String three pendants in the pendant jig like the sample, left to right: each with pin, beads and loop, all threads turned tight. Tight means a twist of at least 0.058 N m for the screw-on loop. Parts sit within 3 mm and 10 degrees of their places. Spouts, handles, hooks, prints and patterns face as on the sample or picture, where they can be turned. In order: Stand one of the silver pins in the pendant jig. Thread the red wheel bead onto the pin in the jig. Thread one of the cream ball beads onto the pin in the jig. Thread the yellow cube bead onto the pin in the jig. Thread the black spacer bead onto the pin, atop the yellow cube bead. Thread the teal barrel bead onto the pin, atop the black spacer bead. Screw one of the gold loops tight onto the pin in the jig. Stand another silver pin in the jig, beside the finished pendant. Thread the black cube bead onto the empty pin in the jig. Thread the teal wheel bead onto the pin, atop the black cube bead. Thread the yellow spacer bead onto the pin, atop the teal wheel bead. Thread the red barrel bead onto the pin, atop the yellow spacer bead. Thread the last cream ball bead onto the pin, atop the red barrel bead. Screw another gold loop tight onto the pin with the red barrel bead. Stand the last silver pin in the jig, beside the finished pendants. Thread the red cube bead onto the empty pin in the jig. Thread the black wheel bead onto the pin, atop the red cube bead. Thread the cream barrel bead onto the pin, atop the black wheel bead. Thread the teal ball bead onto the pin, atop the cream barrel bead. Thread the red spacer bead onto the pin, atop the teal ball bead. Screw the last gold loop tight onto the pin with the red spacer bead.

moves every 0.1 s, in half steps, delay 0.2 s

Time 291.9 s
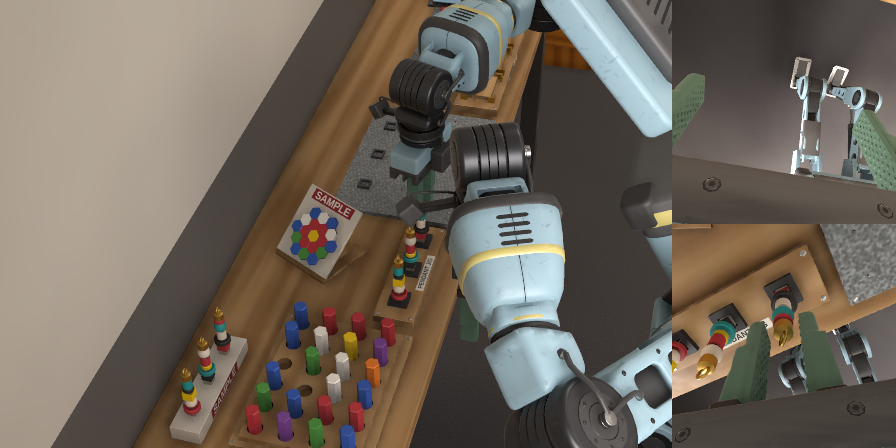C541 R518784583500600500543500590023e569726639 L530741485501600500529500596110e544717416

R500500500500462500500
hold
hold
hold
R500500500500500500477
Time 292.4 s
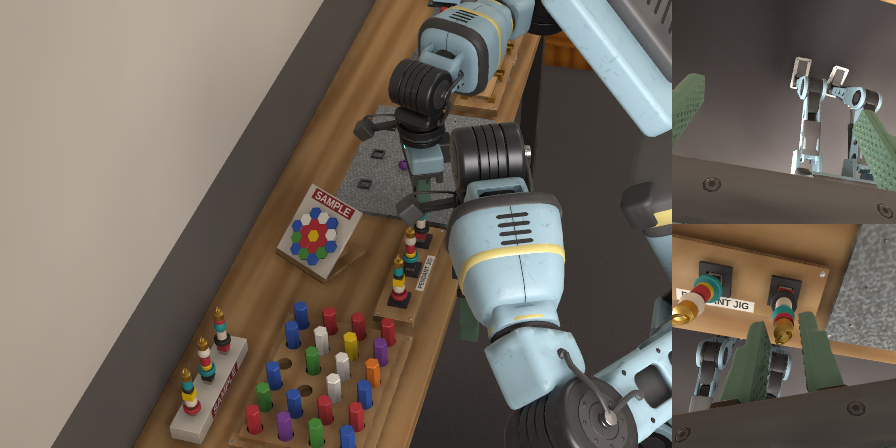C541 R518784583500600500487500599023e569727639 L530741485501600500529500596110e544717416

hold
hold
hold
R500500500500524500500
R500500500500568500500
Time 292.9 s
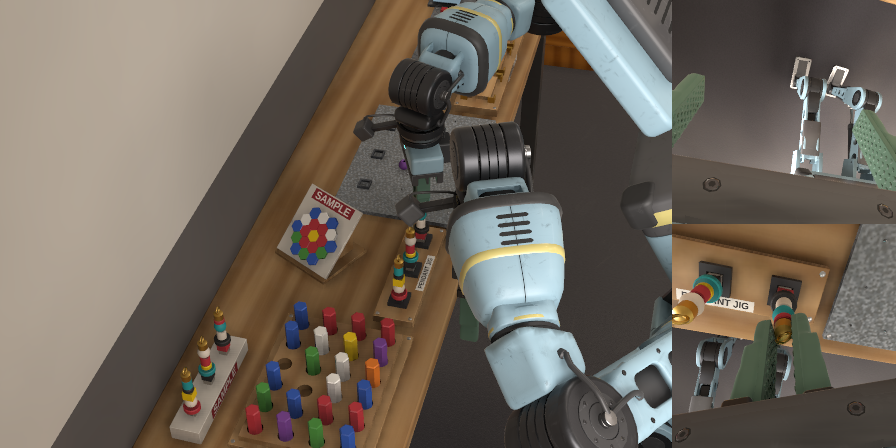C541 R518784583500600500487500599013e569727639 L530741485501600500529500596110e544717416

R500500500500596500500e502486501
R500500500500604500500
R500500500500606500500
R500500500500606500500
R500500500500606500500
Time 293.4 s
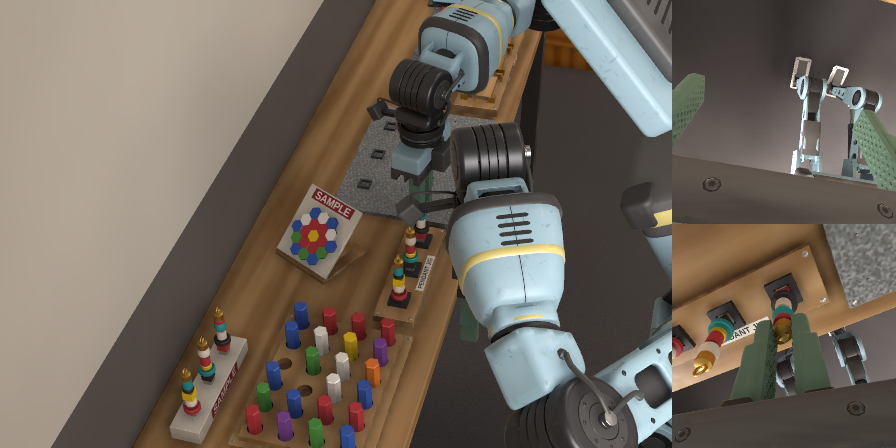C541 R518784583500600500557500582013e569725639 L530741485501600500529500596110e544717416

R500500500500606500500e501482496
R500500500501606498500
R500500500501606498500
R500500500500606500500
R500500500500606500500
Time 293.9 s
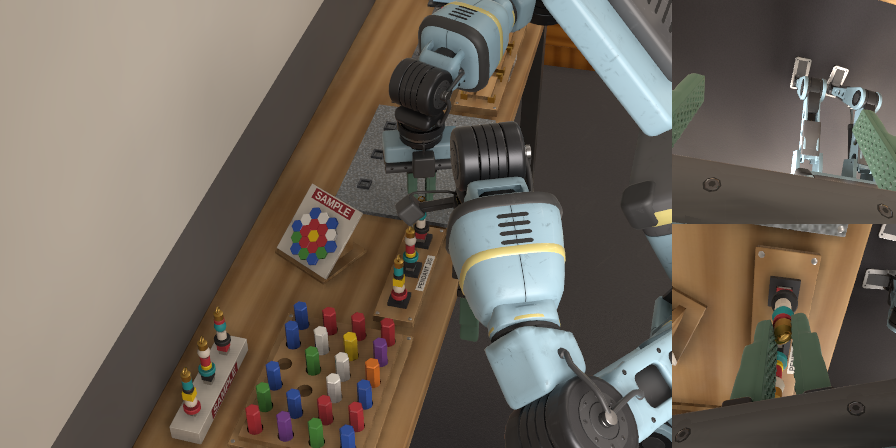C541 R518784582500600500600500496013e570722638 L530741485501600500529500596110e544717416

R500500500501604498500
R500500500501604498500e502480494
R500500500500606500500
R500500500500606500500
R500500500501606498500
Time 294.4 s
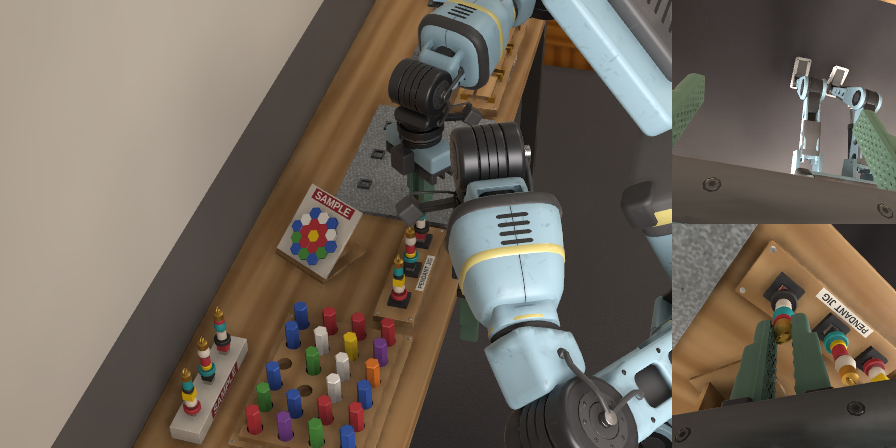C541 R518784583500600500550500413013e570719637 L530741485501600500529500596110e544717416

R500500500501606498500
R500500500500606500500
R502500501500606500500e501482492
R500500500500606500500
R500500500500606500500
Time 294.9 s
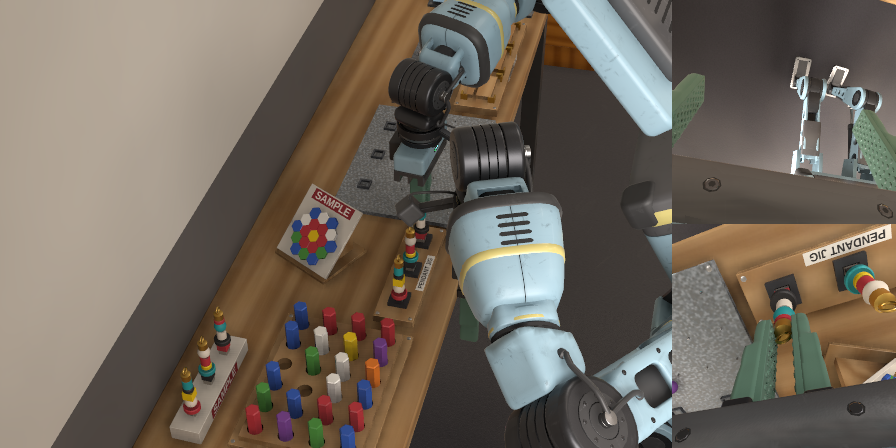C541 R518784583500600500453500412013e570716636 L530741485501600500529500596110e544717416

R500500500500606500500
R500500500500606500500e502476488
R500500500501606498500
R500500500500606500500
R500500500500580500500
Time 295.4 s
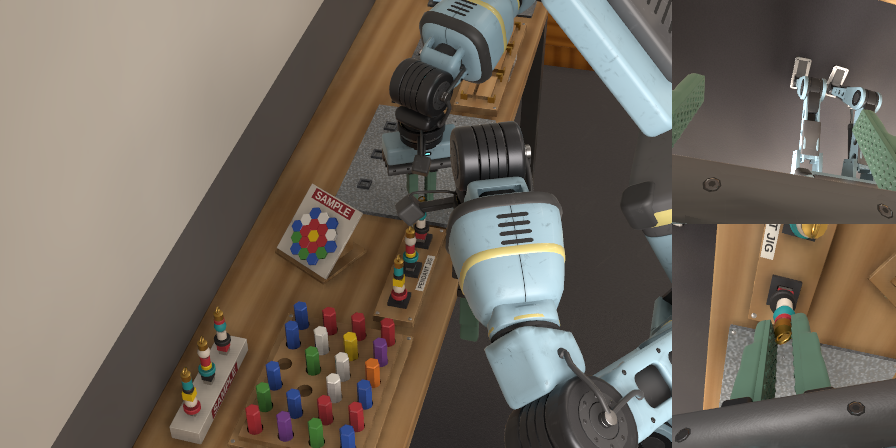C541 R518784583500600500400500492013e571710634 L530741485501600500529500596110e544717416

R500500500500538500500
R498500499500510500500
hold
hold
R500500500500500500510
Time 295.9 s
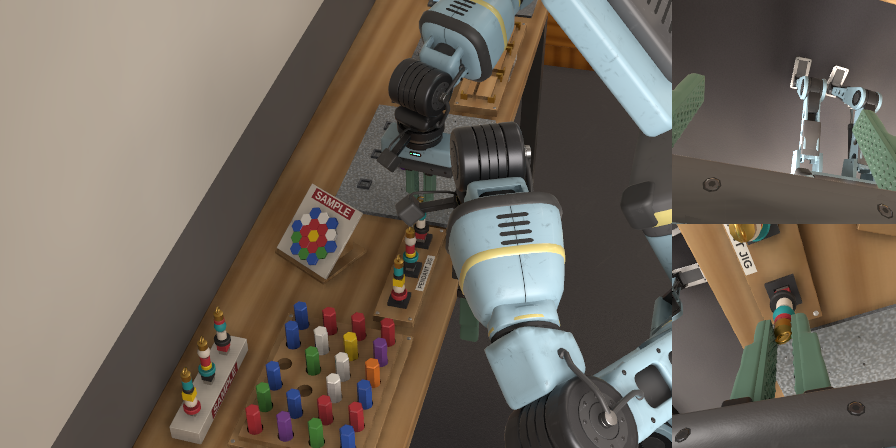C541 R518784583500600500408500539013e571707633 L530741485501600500529500596110e544717416

hold
hold
hold
R500500500499476502500
R500500500499432502500
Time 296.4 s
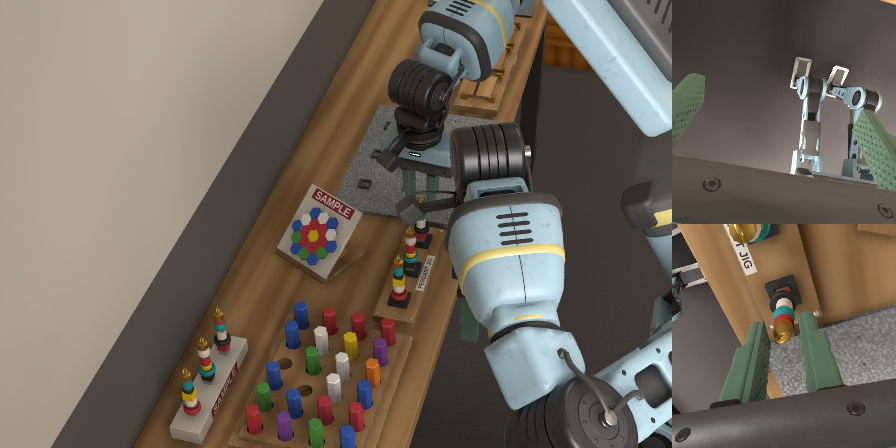C541 R518784582500600500408500539023e571707632 L530741485501600500529500596110e544717416

R500500500500402500500
R500500500500392500500
R500500500500390500500e498518508
R500500500500392500500
R500500500500394500500
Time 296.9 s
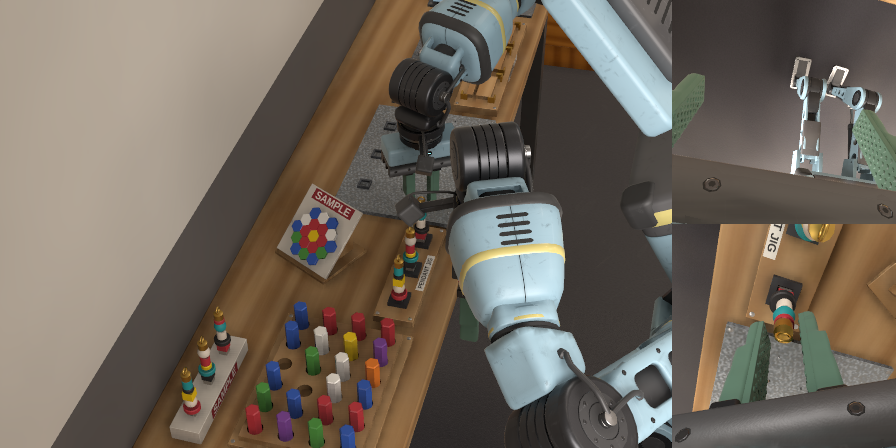C541 R518784582500600500406500465023e571711635 L530741485501600500529500596110e544717416

R500502500500392500500
R500500500500392500500e497514503
R500500500500392500500
R500500500500392500500
R500502500500392500500e502512507
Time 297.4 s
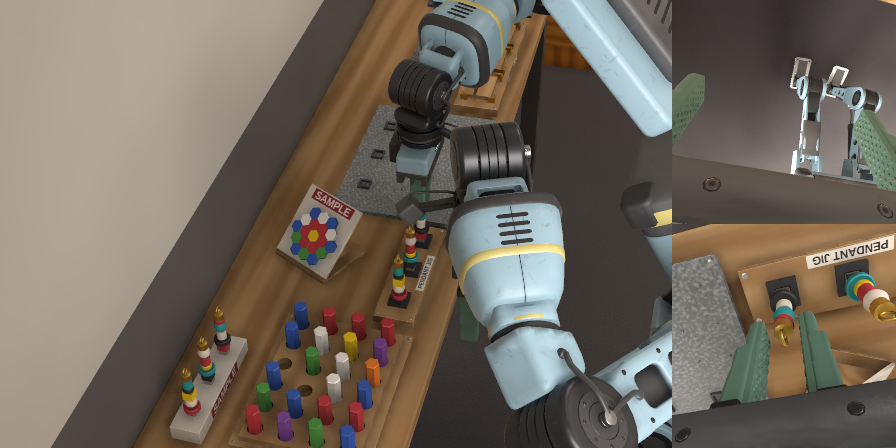C541 R518784582500600500481500402023e570716636 L530741485501600500529500596110e544717416

R499500502499392502500
R500498500498392499500
R500500500500392500500e497510501
R500502500500390500500
R501500498500392500500
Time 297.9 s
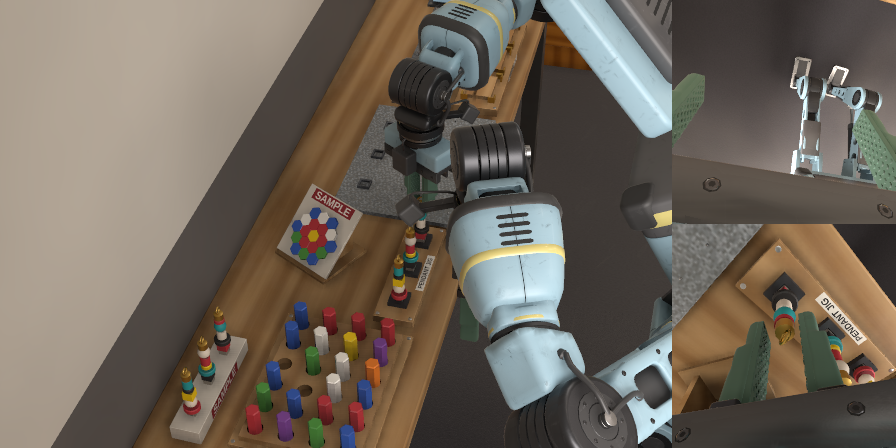C541 R518784583500600500574500433023e570720638 L530741485501600500529500596110e544717416

R500502500500394500500
R500498500499392502500e499508502
R500500500500392500500
R500500500500392500500
R500500500498392499500
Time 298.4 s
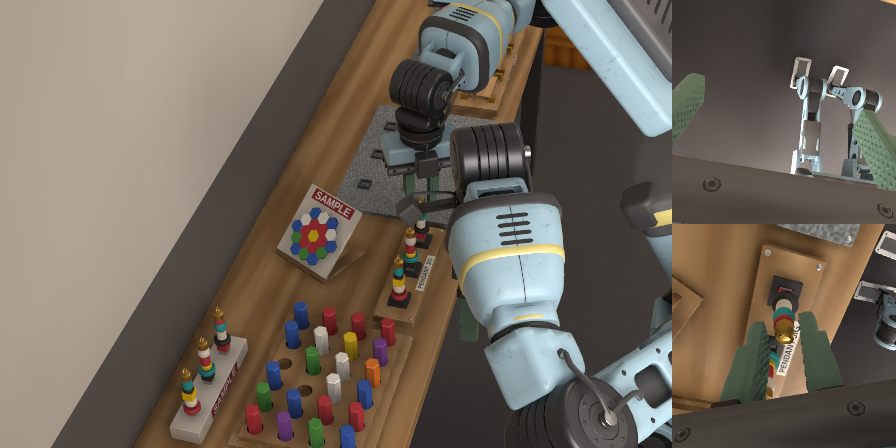C541 R518784583499600500596500529023e569723638 L530741485501600500529500596110e544717416

R502500501500392500500e499504502
R500500500500392500500
R500500500500392500500
R500502500500390500500
R500500500500392500500e501504503
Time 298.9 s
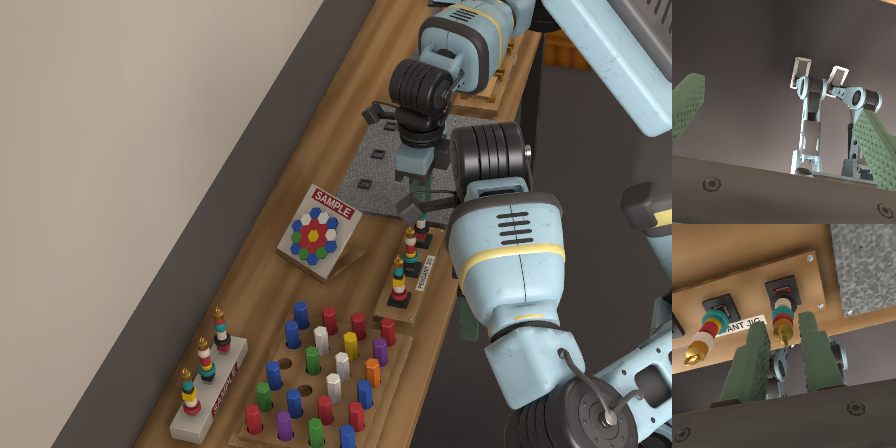C541 R518784583500600500525500597023e569726639 L530741485501600500529500596110e544717416

R500500500500394500500
R500500500500416500500
R500500500500460500500
R500500500
hold
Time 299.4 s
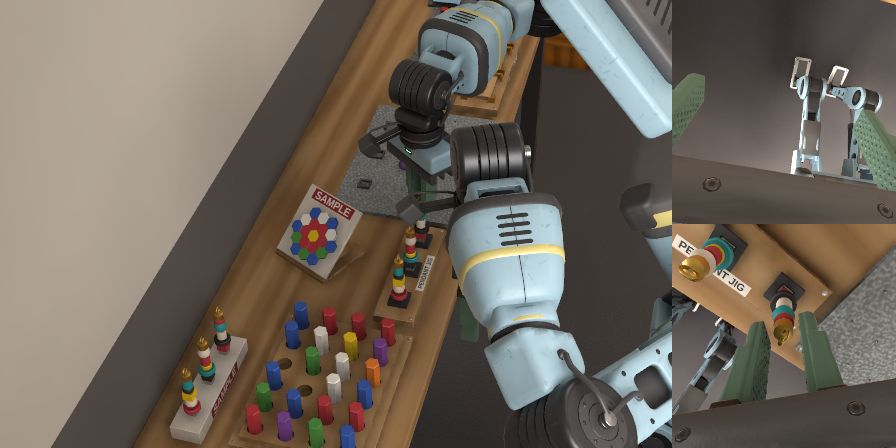C541 R518784583500600500440500580023e569728639 L530741485501600500529500596110e544717416

hold
R500500500500500500477
hold
hold
hold
R500500500500526500500
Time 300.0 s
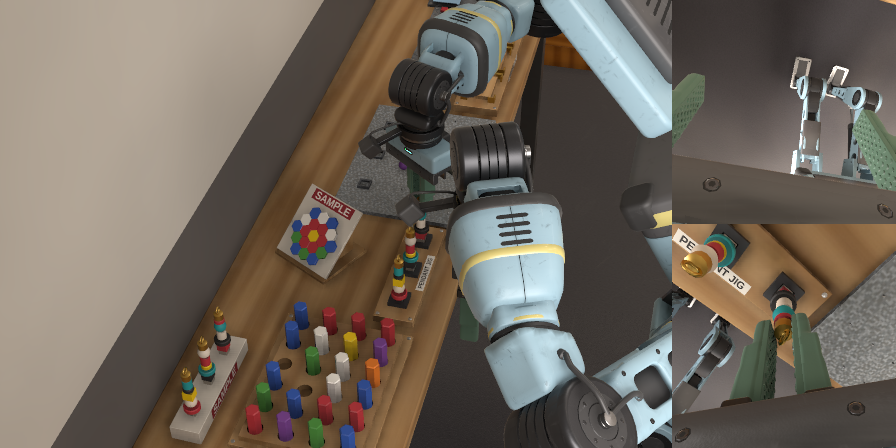C541 R518784583500600500439500579013e569728639 L530741485501600500529500596110e544717416

R500500500500570500500
R500500500500598500500e502490501
R500500500500606500500
R500500500500608500500
R500500500500608500500
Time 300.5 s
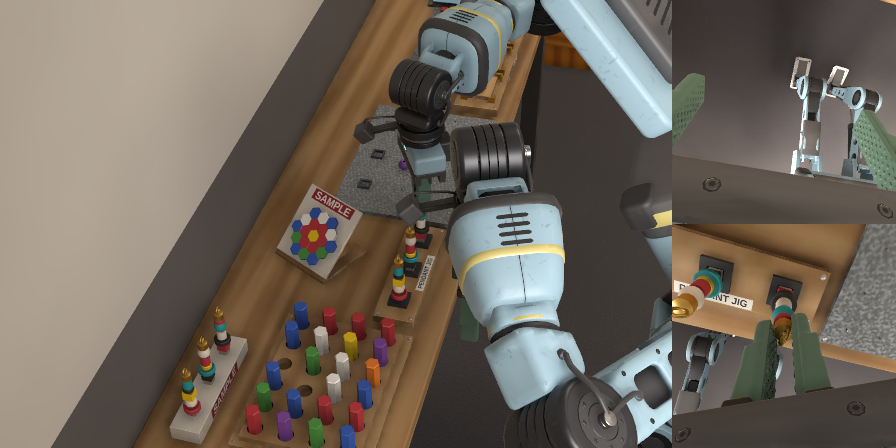C541 R518784583500600500490500599013e569727639 L530741485501600500529500596110e544717416

R500500500500610500500e499488497
R500500500500608500500
R500500500500608500500
R500500500500610500500e499488496
R498500499501610498500
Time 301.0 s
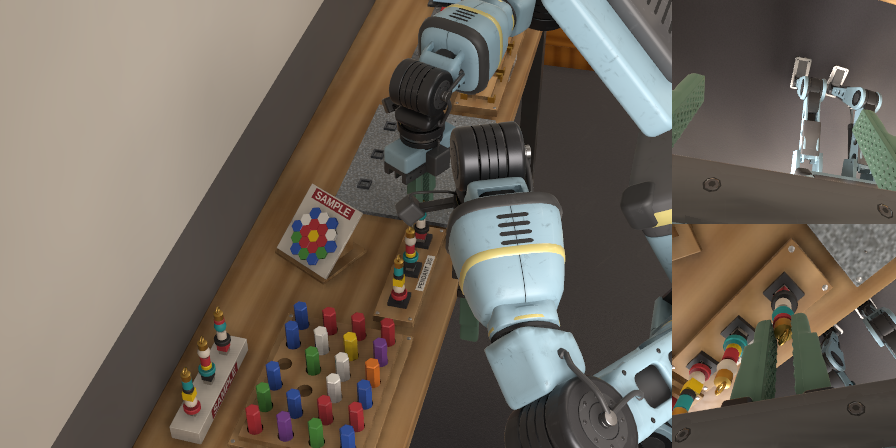C541 R518784582500600500580500560013e569725639 L530741485501600500529500596110e544717416

R498500499501608498500
R500500500502608501500
R500500500502608501500e504482499
R500500500500608500500
R500500500500608500500
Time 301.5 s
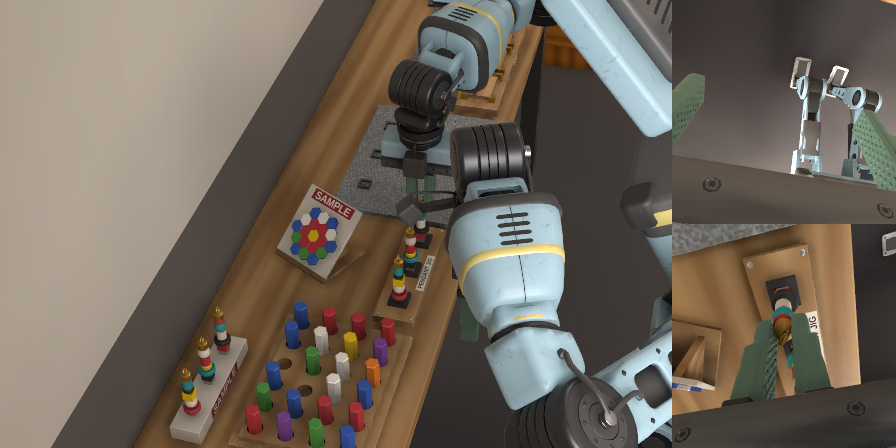C541 R518784582500600500592500461013e569722638 L530741485501600500529500596110e544717416

R500500500500610500500
R500500500500610500500e500484494
R500500500500608500500
R500500500500608500500
R500500500500610500500
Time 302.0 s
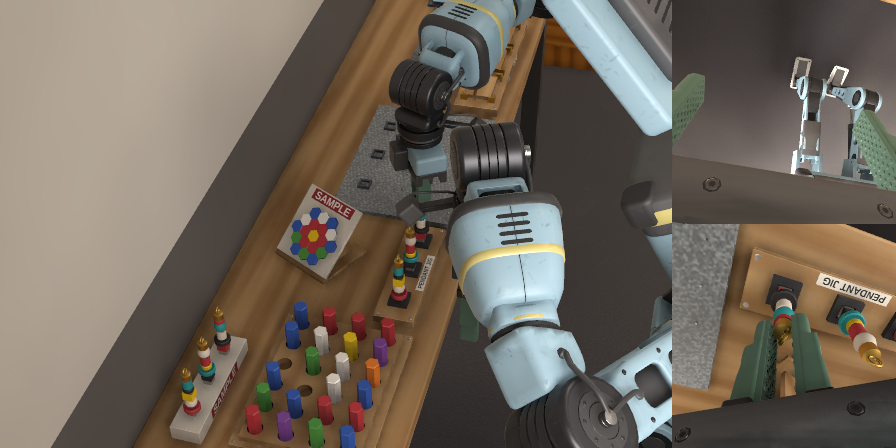C541 R518784582500600500514500401013e570718637 L530741485501600500529500596110e544717416

R500500500500610500500e502480492
R500500500500608500500
R500500500500608500500
R500500500500584500500
R500500500500542500500
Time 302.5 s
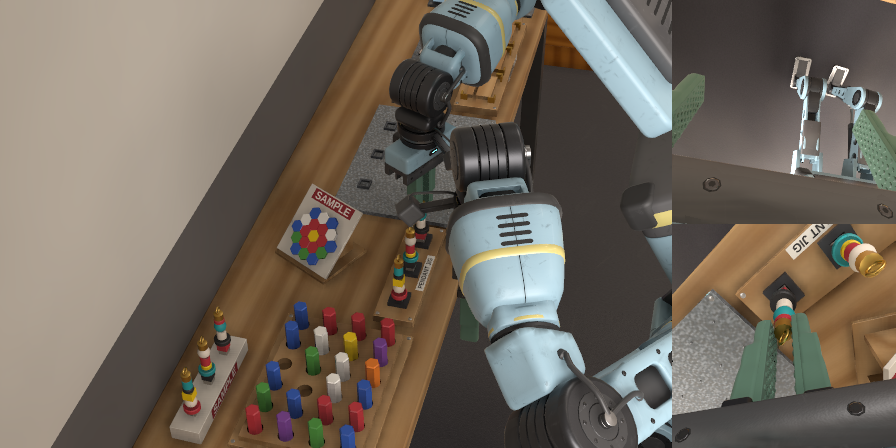C541 R518784583499600500422500437013e570714636 L530741485501600500529500596110e544717416

hold
hold
R500500500498500499510
R500500500498500499508
R500500500500500500500
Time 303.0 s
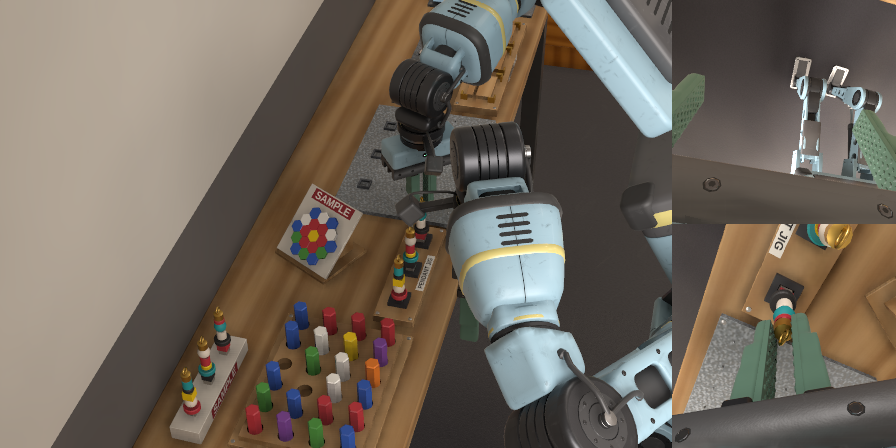C541 R518784583500600500408500462013e571712635 L530741485501600500529500596110e544717416

hold
R500498500
R500486500
R500468500500500500540
R504442499500500500540
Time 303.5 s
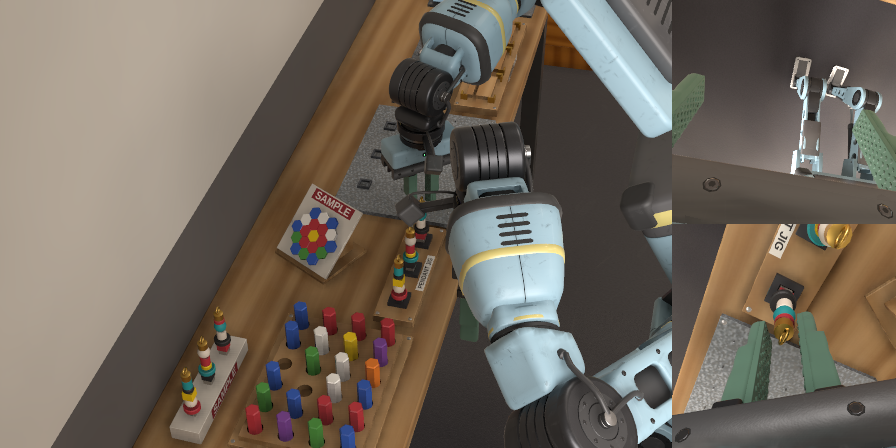C541 R518783583500600500408500462021e571713635 L530741485501600500529500596110e544717416

R514420496500500500540e518456497
R533418490500500500540
R549430486500500500540
R544454489501500498529
R530474491
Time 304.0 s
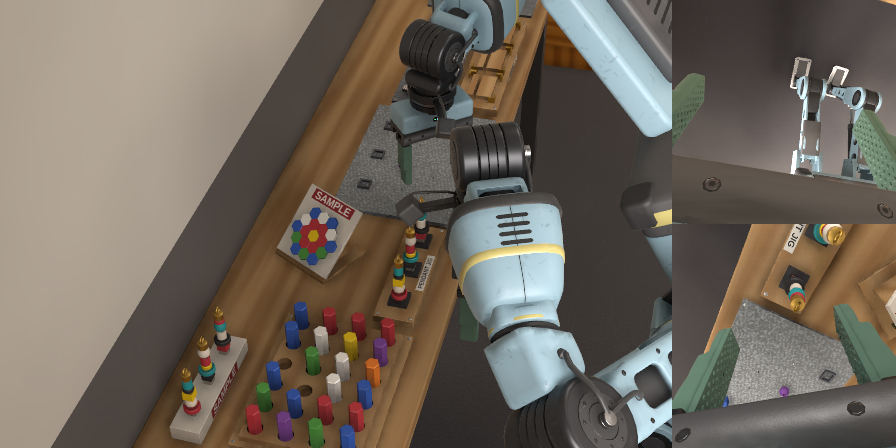C541 R523765581499600500408499462078e575704635 L530741485501600500529500596110e544717416

R514490494
hold
R500500500
hold
hold
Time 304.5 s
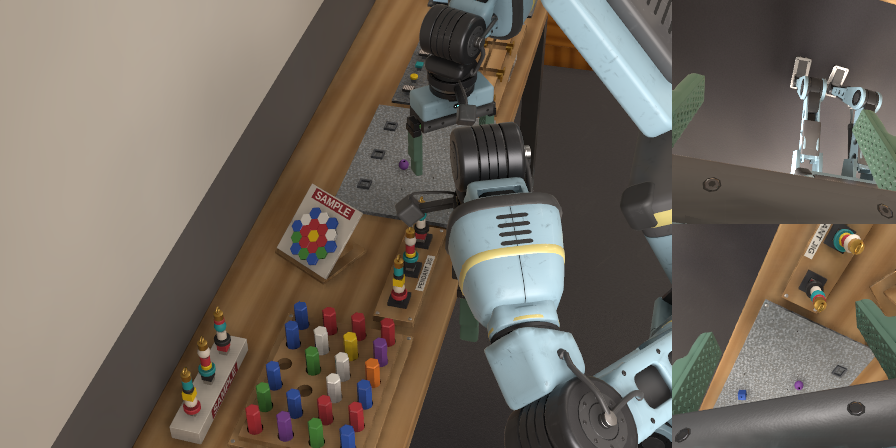C541 R529760579500600500408500462100e578699637 L530741485501600500529500596110e544717416

hold
hold
hold
hold
hold
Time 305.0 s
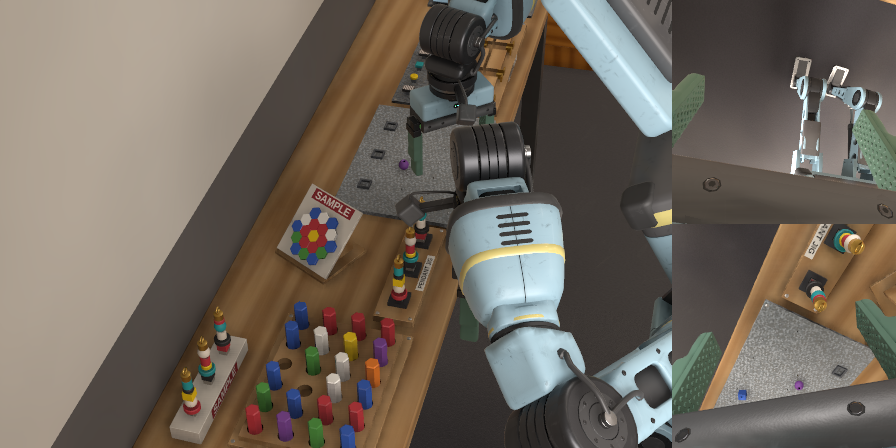C541 R529760579500600500408500462100e578699637 L530741485501600500529500596110e544717416

done
